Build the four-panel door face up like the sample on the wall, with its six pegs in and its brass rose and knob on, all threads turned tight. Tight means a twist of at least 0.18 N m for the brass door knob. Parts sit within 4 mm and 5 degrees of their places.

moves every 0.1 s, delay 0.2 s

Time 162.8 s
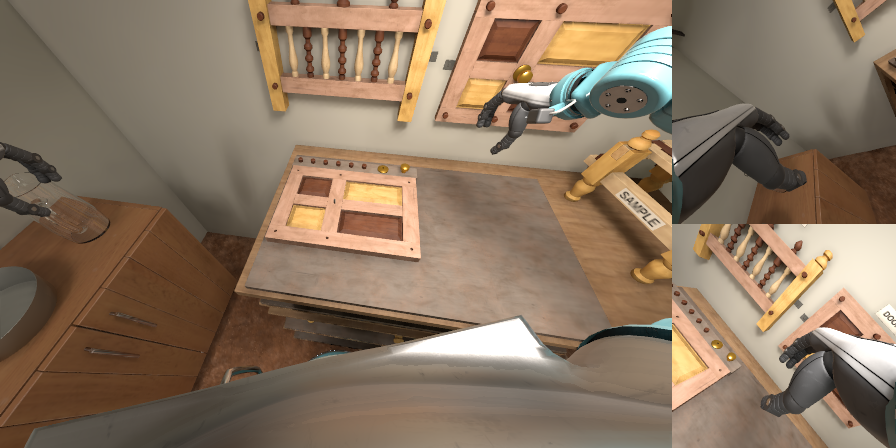C555 R584571356498598521491479597058t515511625i521584626m505584626e632537265 L376571315494598520529521406054t515488625i521419626m504418625e366537212 E489555

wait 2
R500496500e500496500 L500496500e500496500
R500489500e500489499 L500489500e500489499
R500482499e500482499 L500481499e500482499
R500477499e500479499 L500477499e500479499
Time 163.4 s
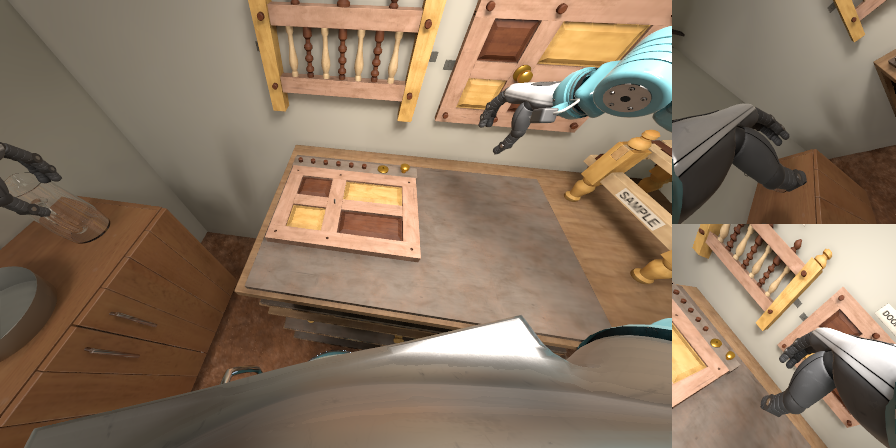C555 R584571356498598521491479597058t515511625i521584626m505584626e632537265 L376571315494598520529521406054t515488625i521419626m504418625e366536212 E489555

R500474500e500478500 L500474499e500479500
R500478500e500480500 L500478500e500481500
R500482500e500482499 L500483500e500483500
R500484500e500483499 L500484501e500484500
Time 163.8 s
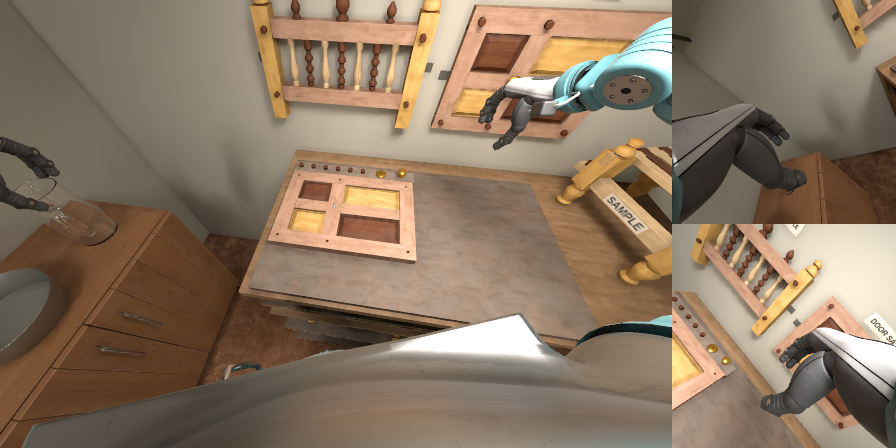C555 R584569358498598521491479597058t515511625i521584626m505584626e631536267 L376569316494598520529521406054t515488625i521419626m504418625e366536214 E489555

R500485500e500483499 L500484500e500484500
R500484501e500483499 L500484500e500484499
R500484501e500483500 L500484500e500484500
R500485500e500484499 L500485501e500485500
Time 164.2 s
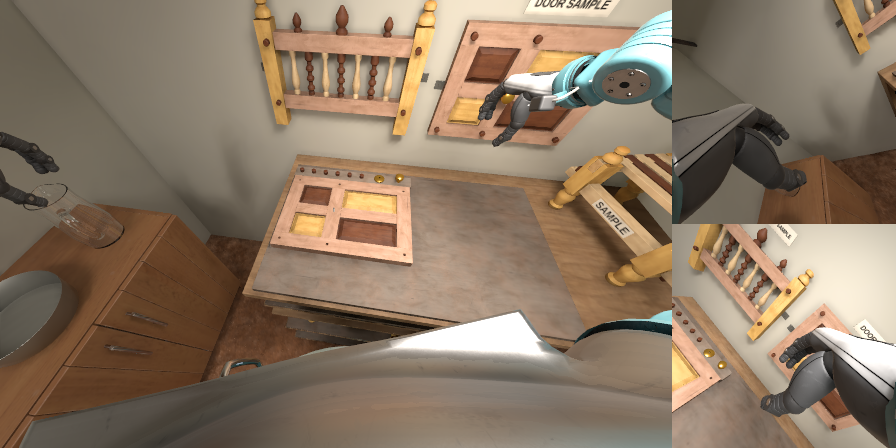C555 R583569359498598521491479597058t515511625i521584626m505584626e631535268 L376569318494598520529521406054t515488625i521419626m504418625e366536215 E489555

R500486500e500485499 L500486500e500485499
R500486500e500485499 L500486500e500485499
R500486500e500485500 L500486500e500485499
R500486500e500485499 L500487500e500485499
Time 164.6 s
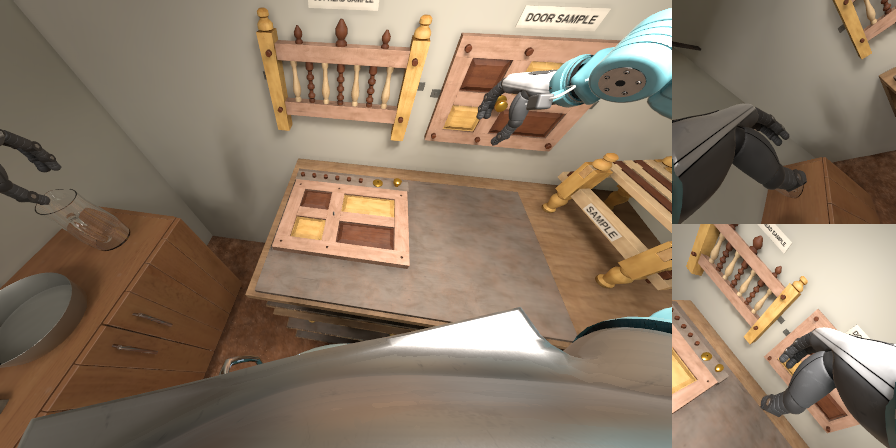C555 R583569361498598521491479597058t515511625i521584626m505584626e631535269 L376569319494598520529521406054t515488625i521419626m504418625e366536217 E489555

R500486500e500485500 L500486500e500485500
R500486500e500485500 L500486501e500486500
R500490500e500486499 L500490501e500487500
Re500489499 Le500490499
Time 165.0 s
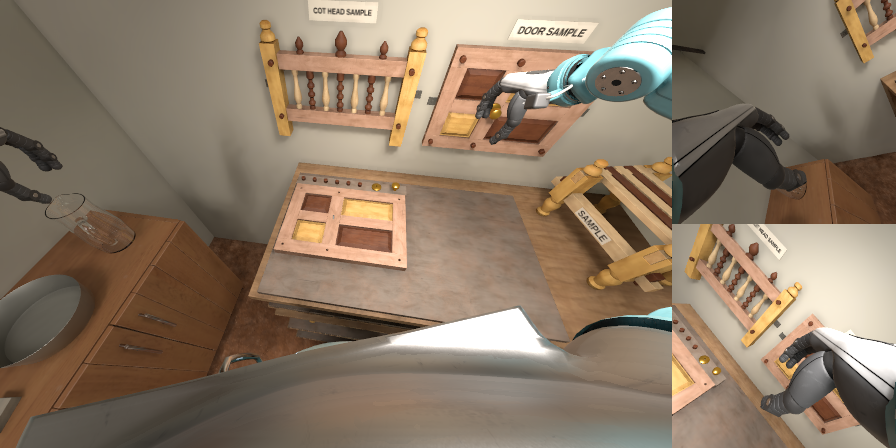C555 R583569361498598521491479597058t515511625i521584626m505584626e631535270 L375569320494598520529521407054t515488625i521419626m504418625e366535217 E489555

hold
Re500499500 Le500500499
Re500500501 Le499501499
R499499501
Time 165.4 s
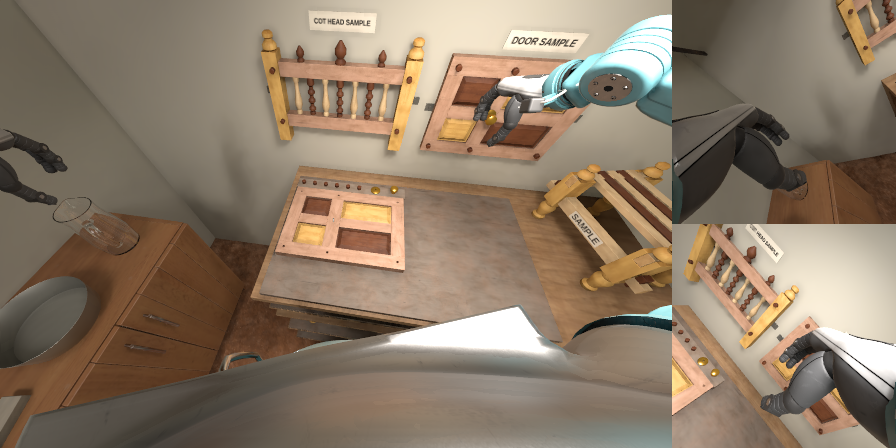C555 R583571362499598521491479597058t515511625i521584626m505584626e630535270 L375571321494598520529521406054t515488625i521419626m504418625e365536218 E489555

B500499499
B501499493
B502497483
B503496473
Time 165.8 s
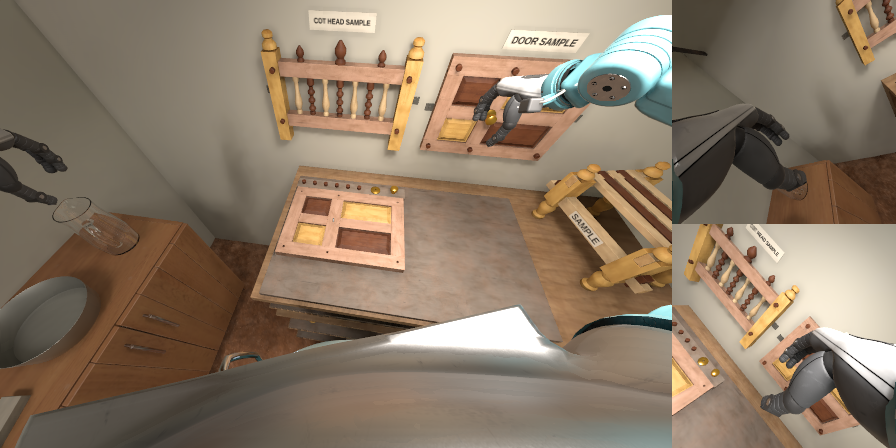C555 R583571362499598521491479597058t515511625i521584626m505584626e630534270 L375571321494598520529521407054t515488625i521419626m504418625e366536218 E489555

B504494463
R501500500 B505493453
B506491445
B507490438
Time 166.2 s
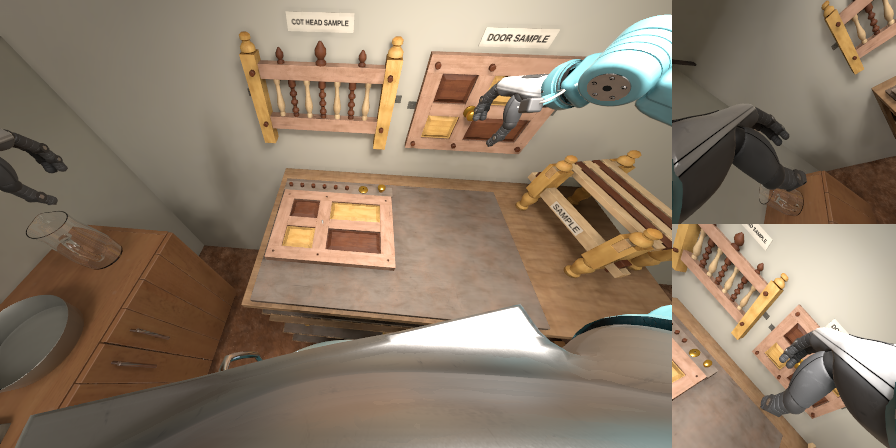C555 R583571362499598521491479597058t515511625i521584626m505584626e630534270 L375571321494598520529521406054t515488625i521419626m504418625e366536218 E489555

B508489433
B508488428
B508488424
B508488422
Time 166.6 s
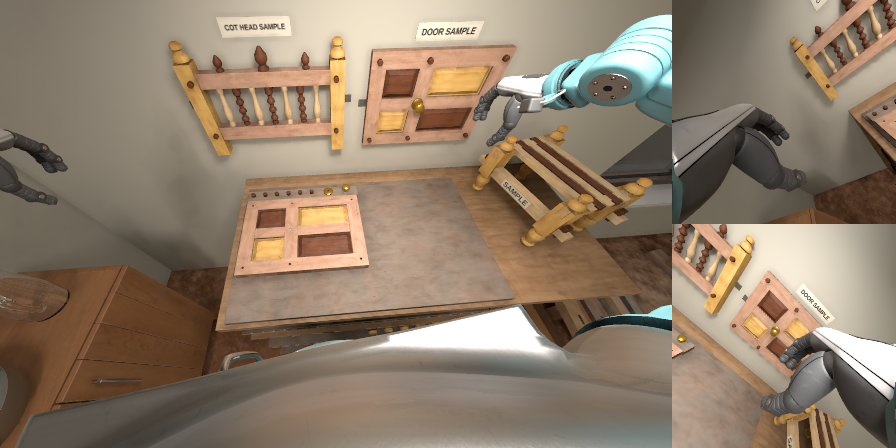C555 R583571362498598521491479597058t515511625i521584626m505584626e630534270 L375571321494598520529521406054t515488625i521419626m504418625e366536218 E489555

B508487422
B508487423
B508488426
B508489430
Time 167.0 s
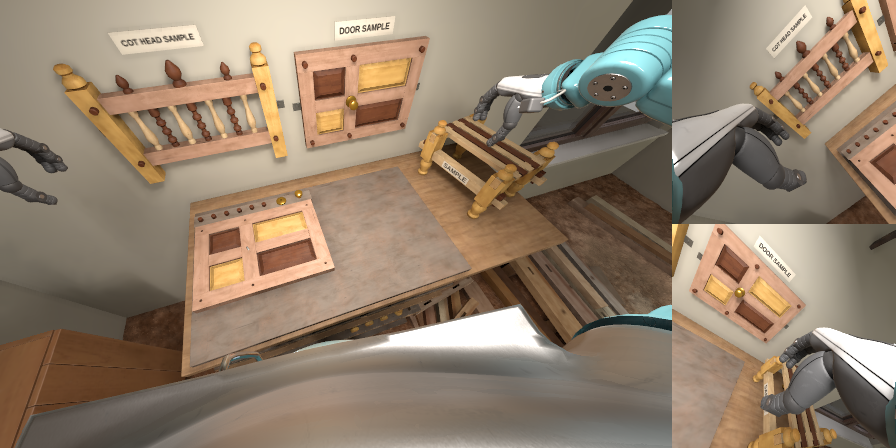C555 R583571362498598521491479597058t515511625i521584626m505584626e631534270 L375571321494598520529521406054t515488625i521419626m504418625e366536218 E489555

B507490435
L499500499 B506490441
B506491448
B505493457
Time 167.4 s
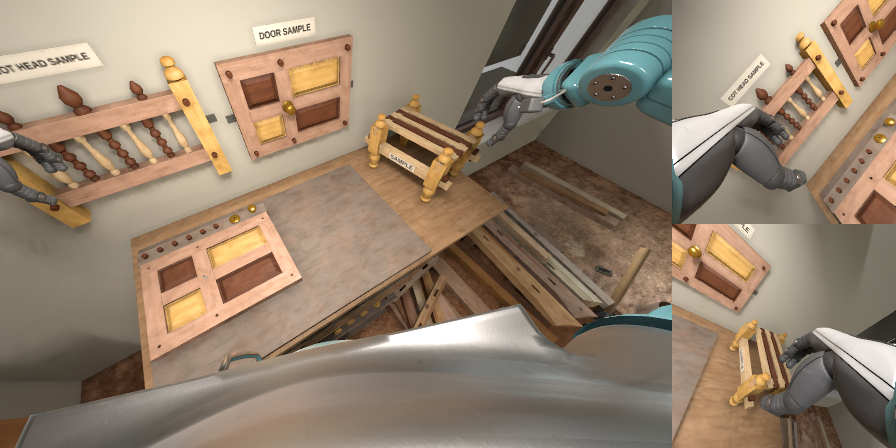C555 R583571362498598521491479597058t515511625i521584626m505584626e630534270 L375571321494598520529521406054t515488625i521419626m504418625e365536218 E489555

B504495466
R499499499500500500500 B503497476
R499499499 B502498486
hold
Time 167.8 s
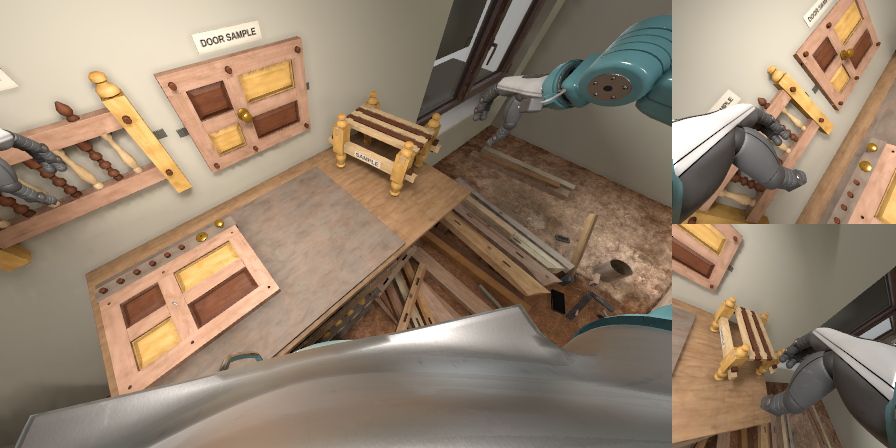C555 R583571362498598521491479597058t515511625i521584626m505584626e631535269 L375571321494598520529521406054t515488625i521419626m504418625e365536219 E489555

hold
hold
hold
hold
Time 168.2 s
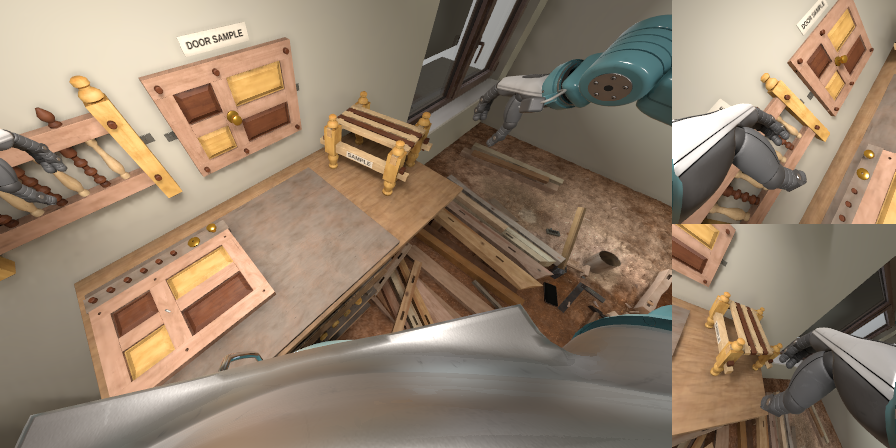C555 R583571362498598521491479597058t515511625i521584626m505584626e630535270 L375571321494598520529521406054t515488625i521419626m504418625e365536218 E489555

hold
E505499
E526495
E558490
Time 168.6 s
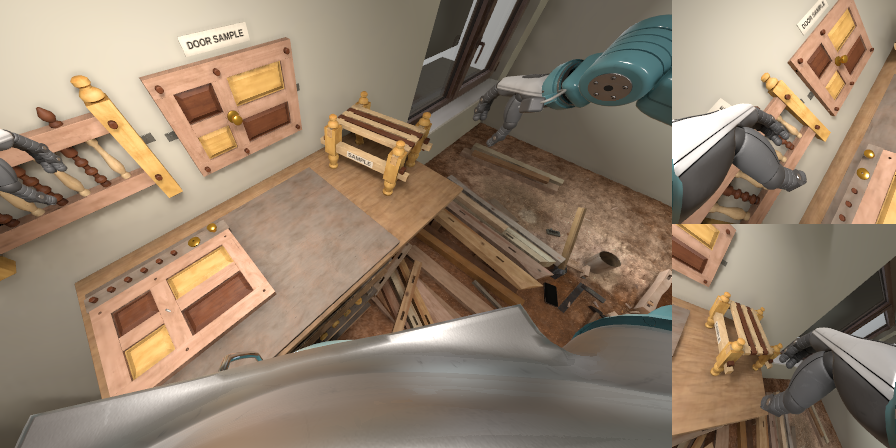C555 R583571362498598521491479597058t515511625i521584626m505584626e630534270 L375571321494598520529521406054t515488625i521419626m504418625e365536218 E489555

E587486
E600484
E590485
E562490
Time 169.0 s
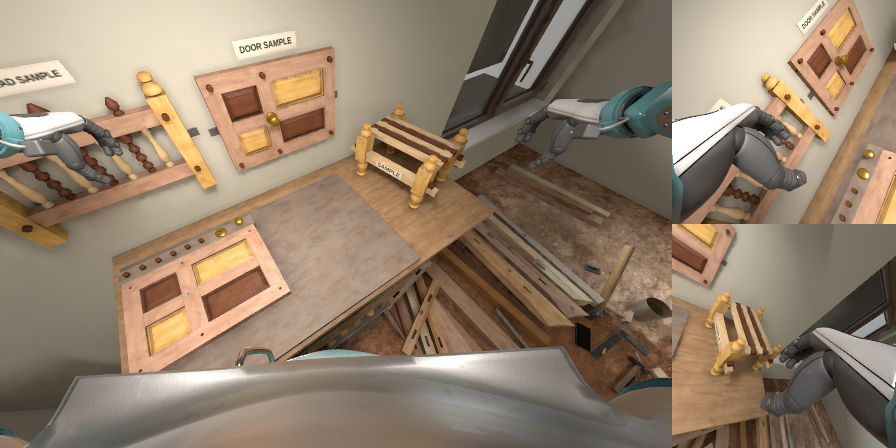C553 R607572343502598521510479597058t515511625i521584626m505584626e636535243 L395571343498598521510521403054t515488625i521419626m504418625e366537244 E500553

hold
hold
hold
hold
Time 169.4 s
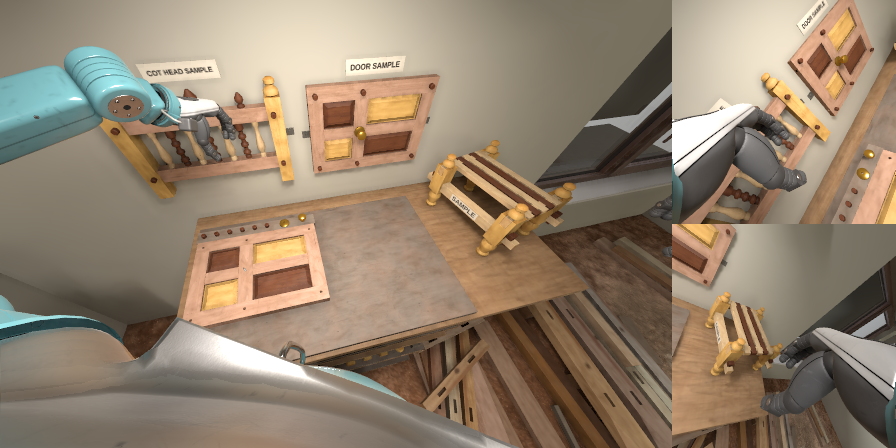C550 R637573303509598519540479589058t515511625i521584626m505584626e633536200 L436572370504598520479521405054t515488625i521419626m504418625e377538285 E518550

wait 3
Lt500502500i500497500m500499500
Lt500508501i501490501m500494501
Lt500517500i501483501m501485501
Lt500521499i502483500m502479500
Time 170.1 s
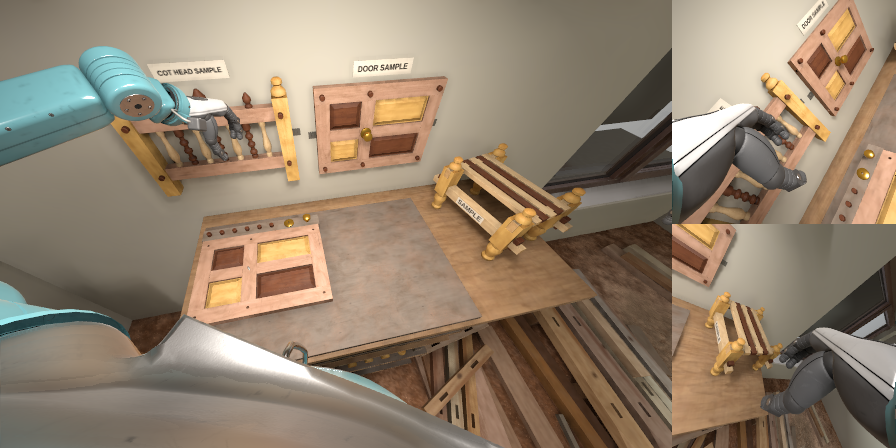C550 R638573301509598519541479589058t515511625i521584626m505584626e632536198 L438572371505598520477521405056t515489625i521417626m504418625e377538287 E519550

Lt500517498i502486498m502481499
Li501492498
hold
hold
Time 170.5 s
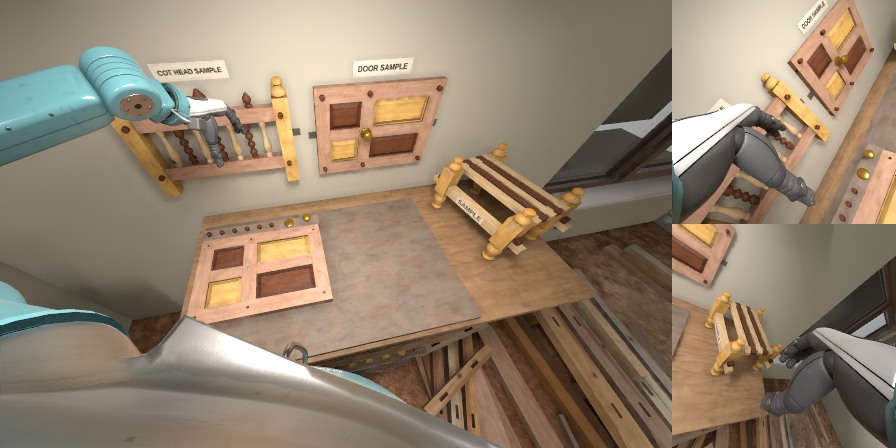C550 R638573301509598519541479589058t515511625i521584626m505584626e632536198 L438572371505598520477521405096t515511624i524397625m506396626e377538287 E519550

L494509500499498500500t500499501i500502501m500502500
L488519501499495500500t500493502i500507501m500507500
L480532502498491500500t500488502i500512501m500512500
L473541502497488500500t500487501i500511500m500512500
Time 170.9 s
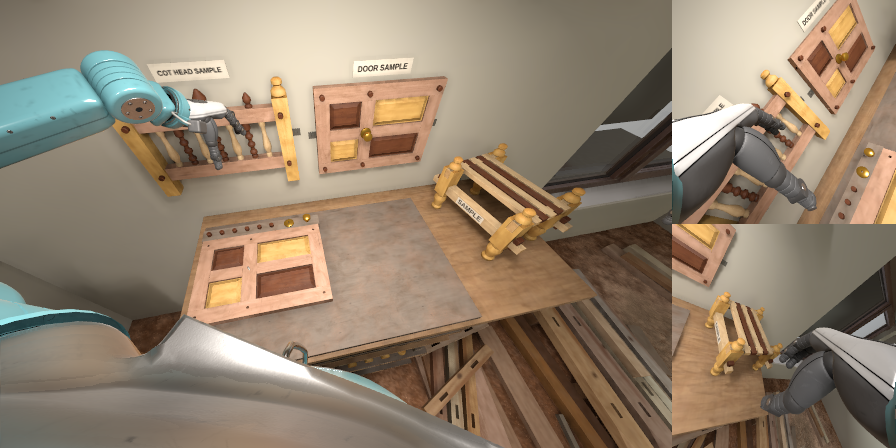C550 R638573301509598519541479589058t515511625i521584626m505584626e632536198 L436575371504598520479520404096t515512623i524397625m506394625e377538287 E519550

L468548502496487501500t500490500i500509499m500512500
L467551503496486501500i500509500m500512500
L466553503496485500500i500511500m500512500
L466553503497485499500t500498498i500512500m500512500
